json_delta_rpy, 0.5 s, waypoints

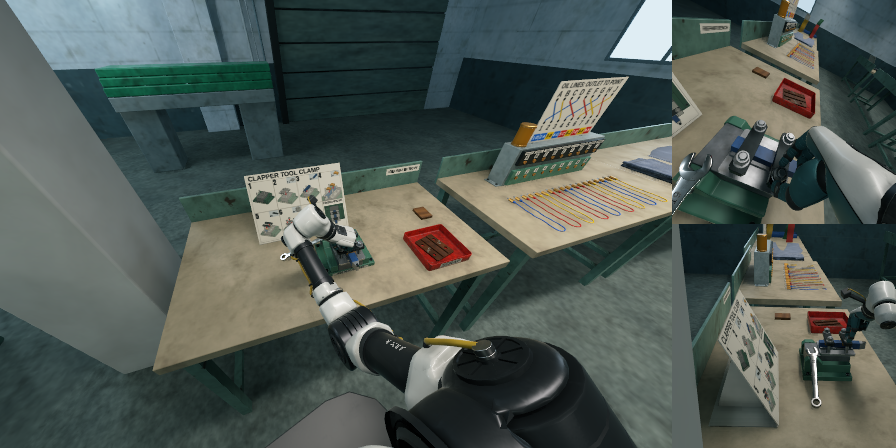R 527 -363 990, 22 -8 -97, -32 -95 0, 11, tips 13 29 125, 15 64 126, 7 45 62, -11 43 56, -22 42 51. Base. Camera 65 -49 1568, 64 -41 -65, -53 -85 0

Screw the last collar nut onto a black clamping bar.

{"arm": {"position": {"x": -0.7, "y": -1.4, "z": 0.0}, "rotation": {"roll": 2.3, "pitch": 6.0, "yaw": 62.3}, "grip": 0.16, "thumb": {"thumb_x": 1.2, "thumb_y": -3.5, "thumb_z": 0.0}, "index": {"index_x": -0.1, "index_y": 4.2, "index_z": 0.1}, "middle": {"middle_x": -0.5, "middle_y": -1.8, "middle_z": 10.9}, "ring": {"ring_x": 0.2, "ring_y": -2.4, "ring_z": 6.1}, "little": {"little_x": 1.2, "little_y": -2.5, "little_z": 7.1}}, "base": {"forward": -0.1, "left": 0.2, "turn_left": 0.0}}
